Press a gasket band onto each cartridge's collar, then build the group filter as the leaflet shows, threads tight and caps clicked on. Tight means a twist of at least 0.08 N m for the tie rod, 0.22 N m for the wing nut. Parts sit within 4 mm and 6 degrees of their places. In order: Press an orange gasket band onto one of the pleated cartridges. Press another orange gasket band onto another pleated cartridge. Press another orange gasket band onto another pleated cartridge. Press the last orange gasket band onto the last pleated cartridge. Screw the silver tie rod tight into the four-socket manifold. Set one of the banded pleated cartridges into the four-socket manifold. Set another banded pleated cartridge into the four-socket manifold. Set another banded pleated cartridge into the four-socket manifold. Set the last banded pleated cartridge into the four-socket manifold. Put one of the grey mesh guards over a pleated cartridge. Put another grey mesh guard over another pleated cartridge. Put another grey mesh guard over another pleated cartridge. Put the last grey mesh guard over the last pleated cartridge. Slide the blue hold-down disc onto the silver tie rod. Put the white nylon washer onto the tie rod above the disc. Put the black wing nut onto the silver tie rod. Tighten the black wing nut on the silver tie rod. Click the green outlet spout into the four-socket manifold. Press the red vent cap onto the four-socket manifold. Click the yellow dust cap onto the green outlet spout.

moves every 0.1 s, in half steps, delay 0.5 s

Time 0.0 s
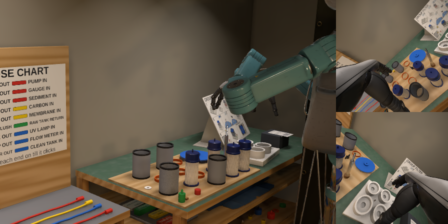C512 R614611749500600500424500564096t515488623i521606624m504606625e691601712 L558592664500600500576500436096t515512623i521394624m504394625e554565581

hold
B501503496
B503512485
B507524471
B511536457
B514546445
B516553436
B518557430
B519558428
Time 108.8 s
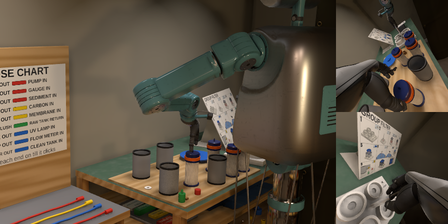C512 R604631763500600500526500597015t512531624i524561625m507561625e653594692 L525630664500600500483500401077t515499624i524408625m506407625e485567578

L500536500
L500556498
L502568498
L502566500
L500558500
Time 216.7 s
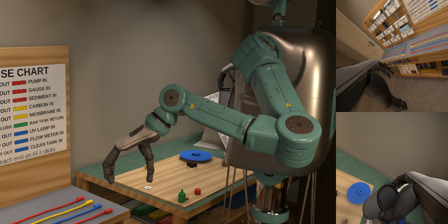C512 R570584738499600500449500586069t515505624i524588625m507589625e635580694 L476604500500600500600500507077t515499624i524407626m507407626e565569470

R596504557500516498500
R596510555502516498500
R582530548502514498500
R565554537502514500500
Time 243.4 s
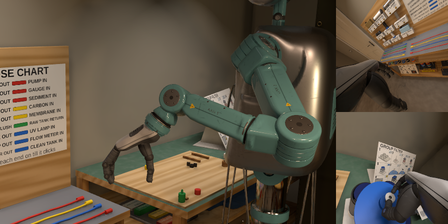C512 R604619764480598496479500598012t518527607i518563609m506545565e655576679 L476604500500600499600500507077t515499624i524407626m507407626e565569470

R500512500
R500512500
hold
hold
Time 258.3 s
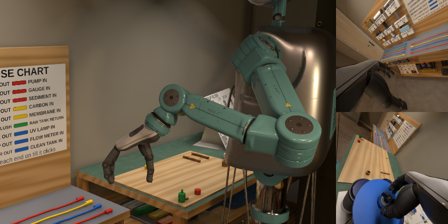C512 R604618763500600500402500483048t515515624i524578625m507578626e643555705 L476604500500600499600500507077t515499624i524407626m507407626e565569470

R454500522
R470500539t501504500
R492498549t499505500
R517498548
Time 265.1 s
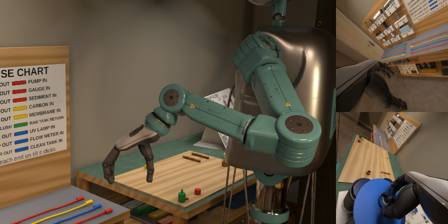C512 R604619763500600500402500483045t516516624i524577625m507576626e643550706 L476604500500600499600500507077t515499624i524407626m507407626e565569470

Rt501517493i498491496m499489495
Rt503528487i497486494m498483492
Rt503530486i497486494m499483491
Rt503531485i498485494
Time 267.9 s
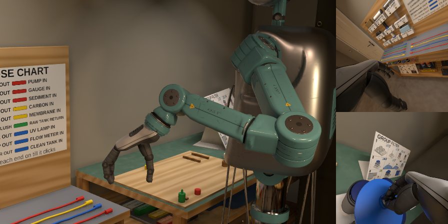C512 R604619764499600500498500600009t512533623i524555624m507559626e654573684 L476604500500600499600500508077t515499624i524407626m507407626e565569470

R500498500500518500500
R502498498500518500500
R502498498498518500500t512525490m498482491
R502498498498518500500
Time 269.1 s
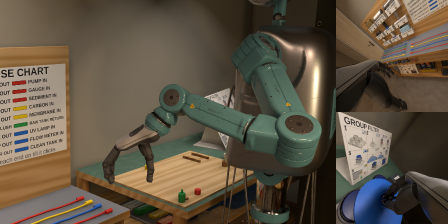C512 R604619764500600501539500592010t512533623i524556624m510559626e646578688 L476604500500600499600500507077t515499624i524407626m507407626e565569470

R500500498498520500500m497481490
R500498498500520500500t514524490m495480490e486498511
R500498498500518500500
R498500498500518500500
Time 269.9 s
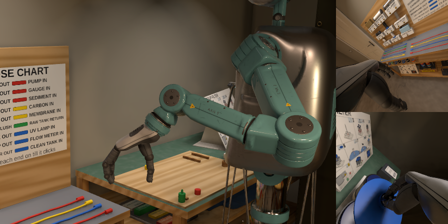C512 R604619763500600500572500570011t514532623i524556625m511560626e638579693 L476604500500600499600500507077t515499624i524407626m507407626e565569470

R501500496500524500500t509524490i498492497m497479489
R502500498498538500500t508525490
R500500498498544500500i498491496m497479488
R498500498500536500500t508525490e471492517
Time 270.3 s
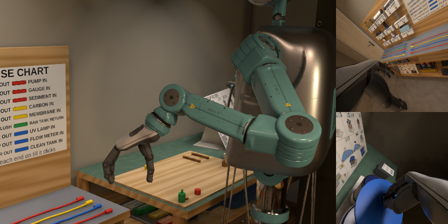C512 R604619764500600500580500560009t518533623i523555624m508560626e634579695 L476604501500600499600500507077t515499624i524407626m507407626e565569470

R499500496500526500500t510524490i498493497m496480489e490482519
R502498498500500500500m499482490e500502500
Ri499496499m502483492
hold
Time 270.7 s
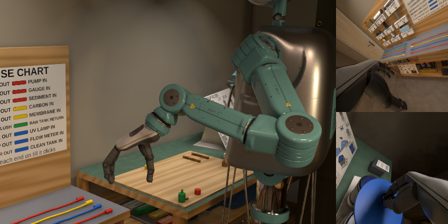C512 R604619764500600500590500543011t517532624i524556625m510560626e629580697 L476604500500600499600500507077t515499624i524407626m507407626e565569470

R499498496t507522491m503484492
Rt505521492i499494498m501482491
R500498498500500500500t504519493m500484492
R500498498500488500500t502509497i499497499m500492497
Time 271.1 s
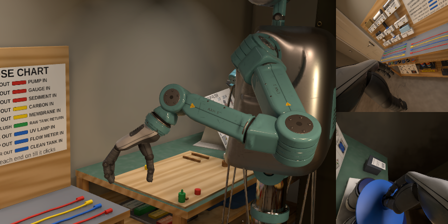C512 R604619765500600501593500535007t517534623i522553623m501558625e626579699 L476604501500600499600500508077t515499624i524407626m507407626e565569470

R501498496498474500500t500499500i500501500m500501500
R501498494498476500500
Rt499498500i500502500m500502500
Rt498498500i499502500m500502500
Rt499496500i499503500m500504500
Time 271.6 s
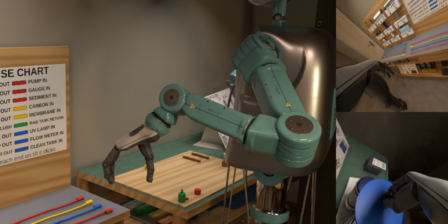C512 R604619764500600501593500536007t519534623i523555624m504559626e626580698 L476604500500600499600500507077t515499624i524407626m507407626e565569470

Rt497490501i500512500m501511499
Rt497492501i500513500m502509499
Rt497495501
Rt497498500i500503500m501501500
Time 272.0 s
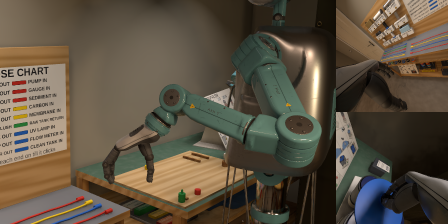C512 R604619764500600500588500548011t521533623i524557625m504561626e630580697 L476604500500600499600500507077t515499624i524407626m507407626e565569470

hold
Ri501498500
hold
R500500500500492500500
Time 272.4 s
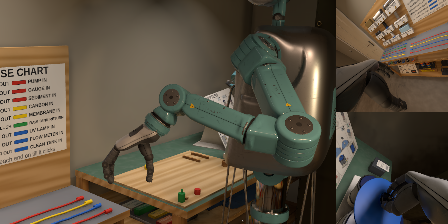C512 R604619763500600500588500548029t518525624i523568625m505570626e630580697 L476604500500600499600500507077t515499624i524407626m507407626e565569470

R500500500500472500500
R502500500500460500500t500503500i500497500m500496500
R502500500500472500500t500509500i500491500m500490500
Rt500511500i500489500m500488500
Rt500511500i500490500m500494500
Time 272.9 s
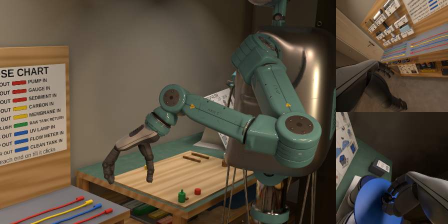C512 R604619763500600500588500548032t515523624i524570625m506571626e630580697 L476604500500600499600500507077t515499624i524407626m507407626e565569470

Rt500503500i499495500m500494499
Rt501508497i499496498m500494497
Rt502522491i498490496m500488494
Rt503525489i498489495m499487493
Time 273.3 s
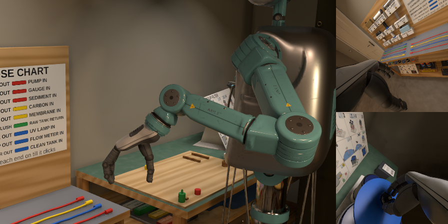C512 R604619763500600500576500565026t515526624i524567625m506567626e636579694 L477604500500600500600500507077t515499624i524407626m507407626e565569470

Rt502526489m499487494
Rt502526489i497489495
hold
Rm500487494
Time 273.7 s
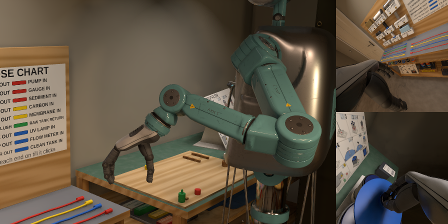C512 R604619763500600500576500565013t515532625i524559625m506560626e636579694 L476604500500600499600500507077t515499624i524407626m507407626e565569470

hold
Rt502524490i498489496
R500498500500508500500
R500498500500522500500
R500498500500532500500t501523490m499487494
R500500500500534500500
R502500500500532500500e472498514
R502498500500532500500t504524490
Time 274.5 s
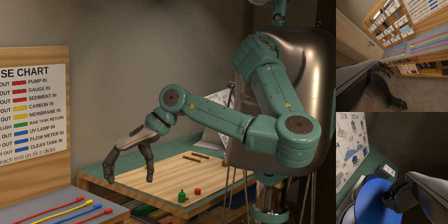C512 R604619763500600500576500565010t516534624i523559624m506559625e635579694 L476604500500600499600500507077t515499624i524407626m507407626e565569470

R500498498500534500500t505526489m499486493e480486519
R500500498500534500500t507529487i498489496m499484492e497458533
R502500498498534500500t509532485i498487495m499481490e509442539
R501498496498534500500i498488495e504444536
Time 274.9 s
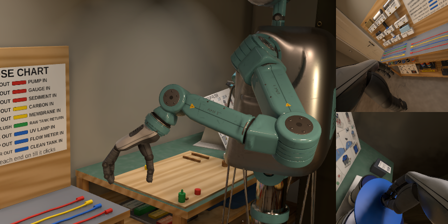C512 R604619763500600500587500549010t514534623i523558624m506560625e630580696 L476604500500600499600500507077t515499624i524407626m507407626e565569470

R501498496498528500500t511531486i498490496e497462525
R502498498500518500500t512530487i497491496e497476515
R501498496500514500500t512528487i497492496m495481490
R499498496500512502500t513527488i497493497m495483491e496488509
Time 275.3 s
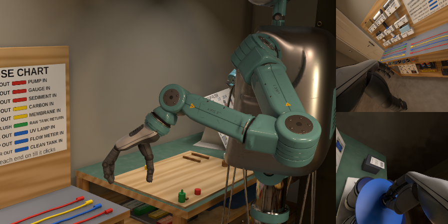C512 R603619764500600500596500528009t510535623i523556624m506561625e626576701 L476604501500600499600500507077t515499624i524407626m507407626e565569470

R501500496498512500500t514526489i498494497m497483491
R500498498500500500500t516527489m501483492e499504496
Rt517527488m501482491
Rm500482491
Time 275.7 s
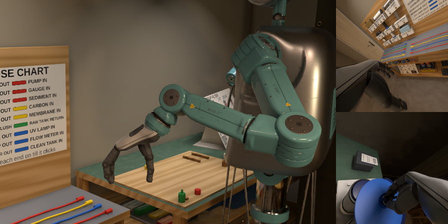C512 R604619764500600500599500510008t509534623i524555624m510561625e626568707 L476604501500600499600500507077t515499624i524407626m507407626e565569470

hold
R500498500
R502498498500498500500t514522492i499494498m499485493
R502498498500480500500t505509498i500498500m500494498e527480502
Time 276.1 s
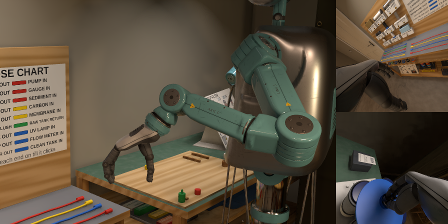C512 R604619764500600501600500505008t507534623i523554623m505561625e625567708 L476604501500600499600500507077t515499624i524407626m507407626e565569470

R503498495498462500500t500499500i500501500m501500500
R501498496498468500500i500502500m501501500e535474501
Rt499499500m500503500
Rt499499500i500502500m500503500
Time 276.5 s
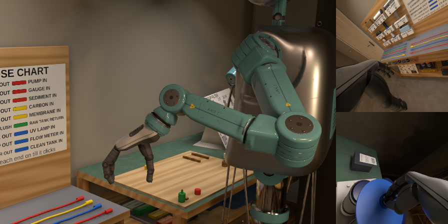C512 R604619764500600501600500506009t509534623i523555623m505562625e625567707 L476604500500600499600500507077t515499624i524407626m507407626e565569470

Rt500495500i500505500m500505500
R502500498t503491500i500512501m500507500
Rt504493501i500514501
Rt504496501i500508501
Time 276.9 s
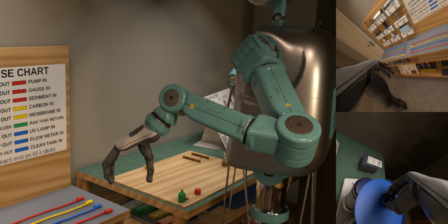C512 R604619764500600501597500524012t510532623i524557624m506562626e632563707 L476604500500600499600500508077t515499624i524407626m507407626e565569470

Rt503499501
Ri500499500
hold
Rt501500500
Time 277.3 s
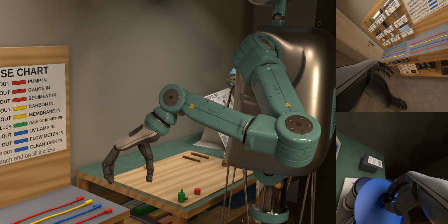C512 R604619764500600500596500526019t509529623i524561624m506566626e632562707 L476604500500600499600500507077t515499624i524407626m507407626e565569470

R500488500500498500500e505486503
R500466500500496500500e513460512 L498502500
R500440500500484500500e526436515
R495422495498464500500 L498502498502500500500
R486412491498446500500
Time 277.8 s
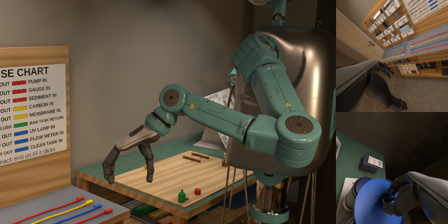C512 R604619763500600500597500526032t514523625i524571625m506571626e632562707 L476604500500600499600500507077t515499624i524407626m507407626e565569470

R478410484500438500500
R470414476500436500500t500496500i500504500m500504500e533502481
R460422466500436500500e525500484
R447434456500436498500
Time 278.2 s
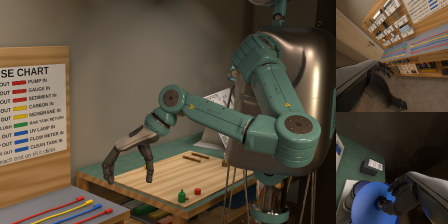C512 R604610763500600500594500534032t515523625i524571625m506571626e635555709 L476604500500600500600500507077t515499624i524407626m507407626e565569470

R437450448500438500500
R430464444498438500500
R426478443498438500500
R424490441500436500500
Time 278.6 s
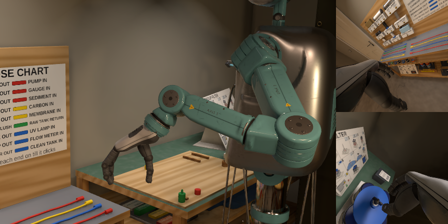C512 R599592759500600500570500571036t515522625i524573625m506573626e644552706 L476604500500600500600500507077t515499624i524407626m507407626e565569470

R423498439498436500500
R425502439498436500500e493486508
R423508439498438500500e492480512
R425518439498438500500e488486511
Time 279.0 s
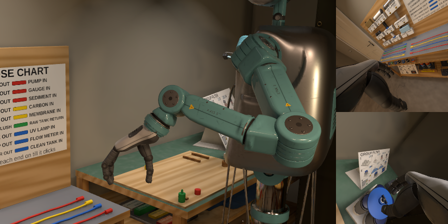C512 R585582748500600500531500595040t515519625i524575625m506575626e646552704 L476604500500600500600500507077t515499624i524407626m507407626e565569470

R428534444498436502500e493488508
R438552452498436502500
R453572463498436502500
R468580474498440502500
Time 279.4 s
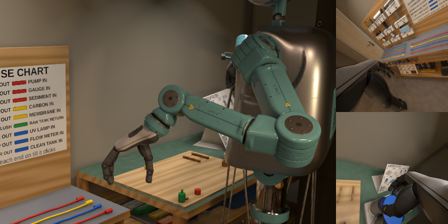C512 R569582736501600501486500599040t515519625i524575625m506575626e645550706 L476604500500600500600500507077t515499624i524407626m507407626e565569470

R482578485498450502500
R493560495498462502500
R498534500
R500512502500494500500
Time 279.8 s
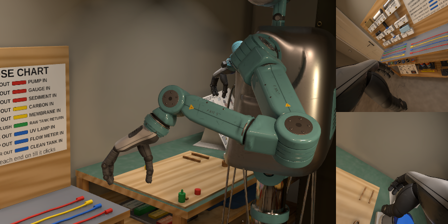C512 R556590725501600501443500582040t515519625i524575625m506575626e643547708 L476604500500600500600500507077t515499624i524407626m507407626e565569470

hold
hold
hold
B495496508
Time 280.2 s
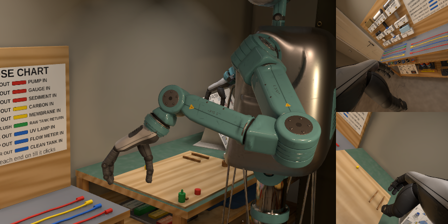C512 R552603722500600500419500559040t515519625i524575625m506575626e645549706 L476604500500600500600500507077t515499624i524407626m507407626e565569470

B485487524
B473476541
B464468554
B460464560
B462465559
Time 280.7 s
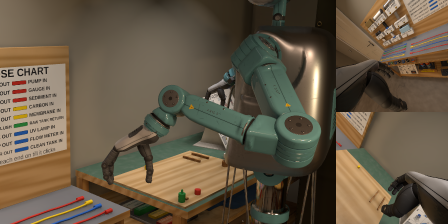C512 R552604722500600500419500558040t515519625i524575625m506575626e645549706 L476604500500600500600500507077t515499624i524407626m507407626e565569470

B467470551
L494502501 B476479537
B489490519
hold
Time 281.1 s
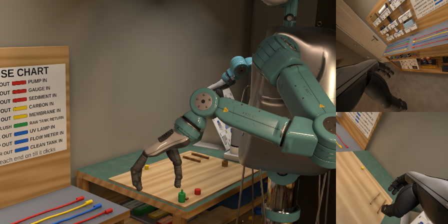C512 R550604721500600500413500549040t515519625i524575625m506575626e644549715 L499604492500600500598500518077t515499624i524407626m507407626e591569473

hold
hold
hold
hold
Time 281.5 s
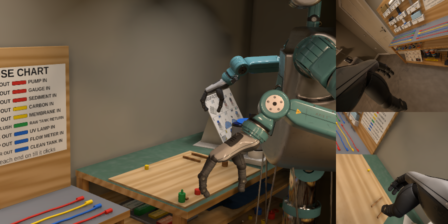C512 R549604721500600500406500535040t515519625i524575625m506575626e642549729 L534604487500600500594500533077t515499624i524407626m507407626e627569481

hold
hold
R499484494499494504500
R500476484496488509500
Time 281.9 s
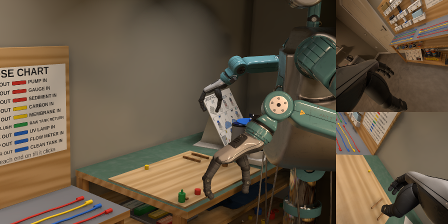C512 R547604720500600500406500535040t515519625i524575625m506575626e642549729 L534605486500600500594500534077t515499624i524407626m507407626e628569481

R498496464493482514500
R492526442492478518500
R484550426491474524500
R480560416490470527500
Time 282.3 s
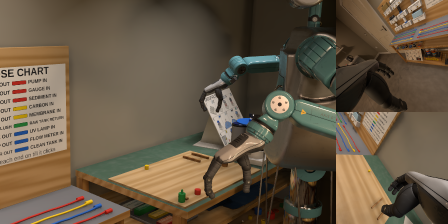C512 R548604720500600500406500535040t515519625i524575625m506575626e642549729 L534604486500600500594500534077t515499624i524407626m507407626e628569481

R476564411490466527500
R470562408493464526500
R461558406506458519500
R453554406519452512500
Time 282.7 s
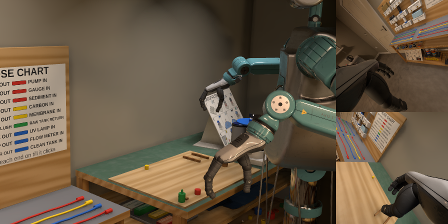C512 R547604713491600496403492523040t515519625i524575625m506575626e646553727 L535604486500600500594500534077t515499624i524407626m507407626e628569481

R441548410528450508500
R436542414530450508500
R436538412530450506500
R439536407528454504500
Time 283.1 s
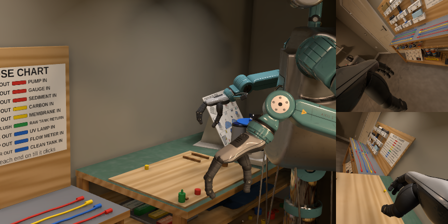C512 R541616694475596486403475501040t515519625i524575625m506575626e644561725 L535604486500600500594500534077t515499624i524407626m507407626e628569481

R446538403520472498500
R455538399510494492500
R467540395501514485500
R475540395496528480500
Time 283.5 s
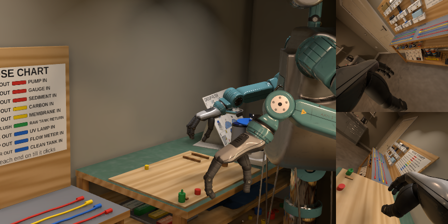C512 R530627676472596494411472464040t515519625i524575625m506575626e627573722 L535604486500600500594500534077t515499624i524407626m507407626e628569481

R483540393493536477500
R487540394493538477500
R490540400493536479500
R491538412494532481500
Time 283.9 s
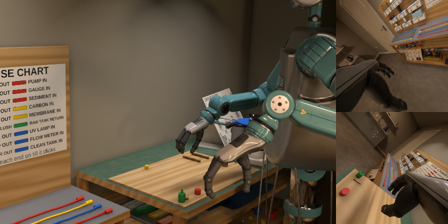C512 R518635656474597502420480443040t515519625i524575625m506575626e609586710 L534604486500600500594500534077t515499624i524407626m507407626e628569481

R495540442497520488500
R498540472499508494500
R500528492
hold
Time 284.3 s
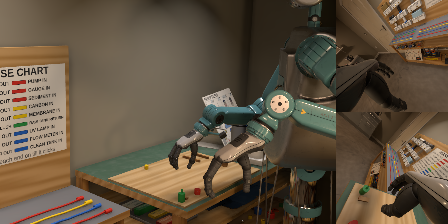C512 R515643634490599502407491463040t515519625i524575625m506575626e600600685 L535604486500600500594500534077t515499624i524407626m507407626e628569481

hold
hold
hold
hold
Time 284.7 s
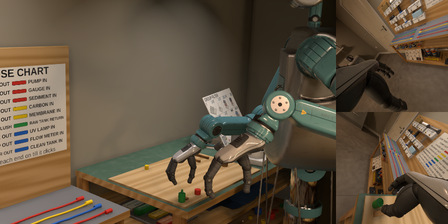C512 R514652621500600500402500478040t515519625i524575625m506575626e597603669 L534604486500600500594500534077t515499624i524407626m507407626e628569481

R500524502
R500548502
R500558500
R500552500
R502532500
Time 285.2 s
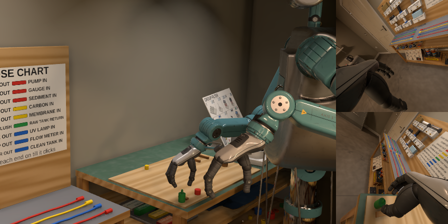C512 R514653620500600500402500478040t515519625i524575625m506575626e597603669 L535604486500600500594500534077t515499624i524407626m507407626e628569481

R502512500
hold
Rt500505500i500498500m500497500
Rt500510500i500492500m500491500
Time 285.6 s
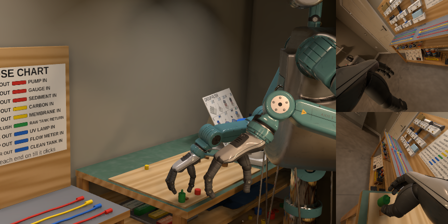C512 R514661621500600500402500478040t515519625i524575625m506575626e597603667 L535604486500600500594500534077t515499624i524407626m507407626e628569481

Rt500514500i500489500m500487500
Ri500488500m500488499
Rt500505499i500495500m500494499
Rt501506498i499498499
